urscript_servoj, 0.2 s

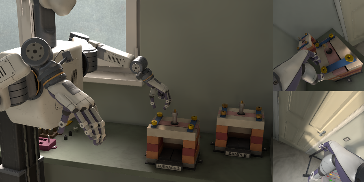R joints 97 89 -63 125 -92 88 -145, 420 -381 491, 0 0 -100, 100 0 0, 96, tips 15 -12 123, 21 106 124, 4 106 125, -13 107 122, -28 104 102. L joints 88 130 -106 125 71 -39 17, 276 553 241, 0 0 -100, -97 -26 0, 36, tips 15 -22 124, 23 -72 126, 6 -73 125, -10 -40 66, -22 -39 60. Torso joints 819. Base. Camera 929 -1181 896, -39 87 -30, 91 41 0
servoj([1.6947, 1.5559, -1.0945, 2.1747, -1.6023, 1.5385, -2.5228]) # right
rq_move(0) # right
set_thumb([0.015, -0.012, 0.123]) # right
set_index([0.021, 0.106, 0.124]) # right
set_middle([0.004, 0.106, 0.125]) # right
set_ring([-0.013, 0.107, 0.122]) # right
set_little([-0.028, 0.104, 0.102]) # right
servoj([1.5322, 2.2721, -1.8471, 2.1767, 1.2375, -0.6741, 0.2900]) # left
rq_move(160) # left
set_thumb([0.015, -0.022, 0.124]) # left
set_index([0.023, -0.072, 0.126]) # left
set_middle([0.006, -0.073, 0.125]) # left
set_ring([-0.010, -0.040, 0.066]) # left
set_little([-0.022, -0.039, 0.060]) # left
set_torso([0.819])
set_base([0.000, 0.000, 0.0000])

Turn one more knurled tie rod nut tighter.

servoj([1.5375, 2.2620, -1.8892, 2.1658, 1.2026, -0.6447, 0.3066]) # left
set_base([0.000, 0.000, -0.0001])
